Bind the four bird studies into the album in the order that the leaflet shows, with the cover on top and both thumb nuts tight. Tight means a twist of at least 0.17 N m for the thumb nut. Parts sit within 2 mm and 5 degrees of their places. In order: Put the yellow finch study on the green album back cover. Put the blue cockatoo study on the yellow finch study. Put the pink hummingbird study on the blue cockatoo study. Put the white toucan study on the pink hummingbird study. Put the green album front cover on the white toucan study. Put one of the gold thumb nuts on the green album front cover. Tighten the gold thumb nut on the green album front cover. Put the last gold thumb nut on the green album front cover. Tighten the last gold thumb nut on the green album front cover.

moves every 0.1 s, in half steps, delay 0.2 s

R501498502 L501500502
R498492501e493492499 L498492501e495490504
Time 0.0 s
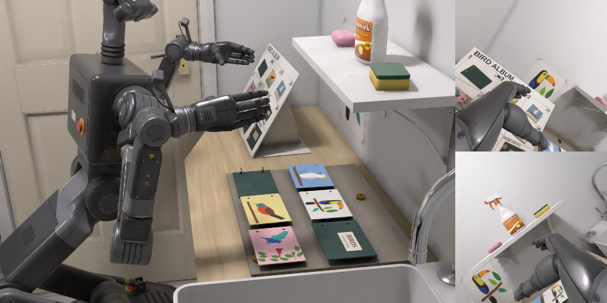C523 R504605577557511581581474447096t515488623i521606624m504606625r487607622l472604602e437683553 L503620727557518419418509444096t515512623i521394624m504394625r487393622l472396602e416683763

R496476500e483476496 L498474501e485468511
R496460500e478460494 L496456500501500497500e477446514
R498454501e476452495 L496454502e473440509
R502464504500500500500e479458496 L501468502e474450506
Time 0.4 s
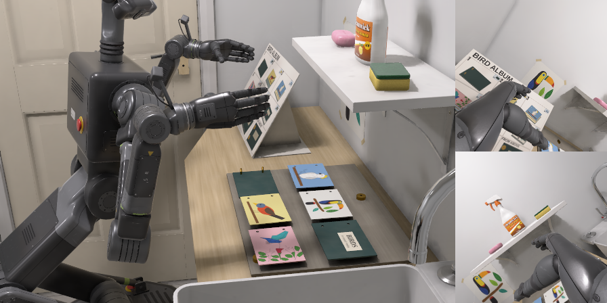C523 R503602576557511581581474447096t515488623i521606624m504606625r487607622l472604602e435681552 L503617727557518419418510444096t515512623i521394624m504394625r487393622l472396602e415680764

R504480505e484476498 L504486505499500503500e483468507
R506496504e491492499 L506500504e492488506
Le497498503
hold
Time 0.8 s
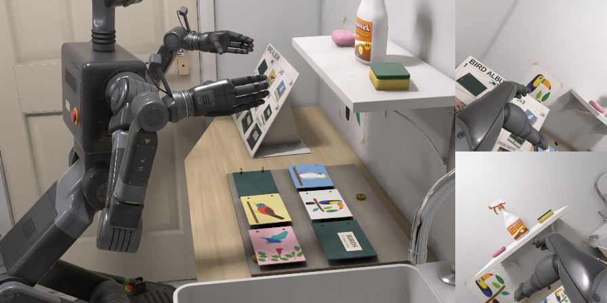C523 R503596576557511581581474447096t515488623i521606624m504606625r487607622l472604602e431673551 L503612727557518420418510444096t515512623i521394624m504394625r487393622l472396602e410670765

hold
L499498503
B499499500
B492493500
B481484500
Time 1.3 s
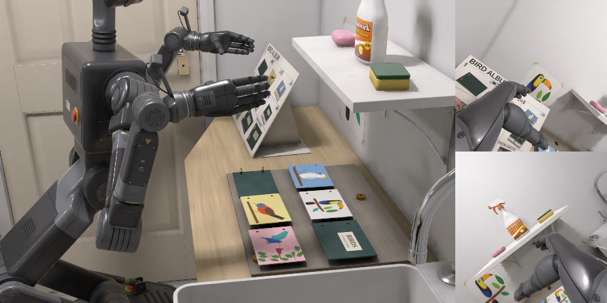C523 R504597576557511581581474447096t515488623i521606624m504606625r487607622l472604602e431673551 L503612727557518419418510444096t515512623i521394624m504394625r487393622l472396602e410669766

R497498493500500500500 B470475500
B462468499
B457464499
R498500496 B457464499
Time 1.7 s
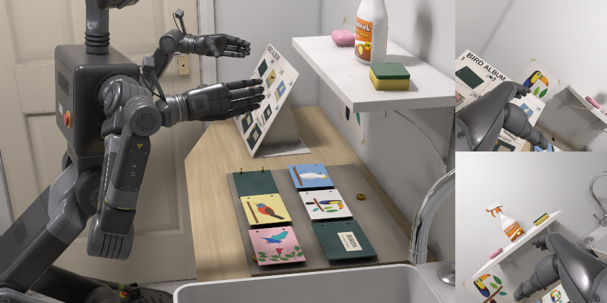C523 R499596566557512581581474447096t515488623i521606624m504606625r487607622l472604602e427673542 L498612717556518419417509444096t515512623i521394624m504394625r487393622l472396602e406669757

B460467500
B468473500
B477481500
B488491499
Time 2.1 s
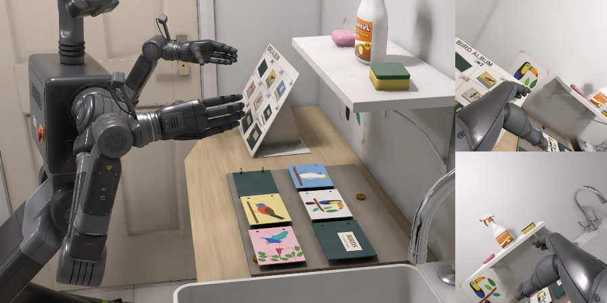C523 R488597543557511581580474447096t515488623i521606624m504606625r487607622l472604602e417673520 L488611693556518419417510444096t515512623i521394624m504394625r487393622l472396602e396669735

hold
hold
hold
hold
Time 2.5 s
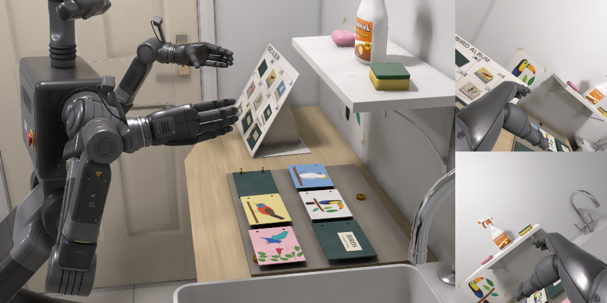C523 R486596539558511581580474447096t515488623i521606624m504606625r487607622l472604602e413673512 L486612689556518419417510444096t515512623i521394624m504394625r487393622l472396602e392669728

hold
hold
hold
hold
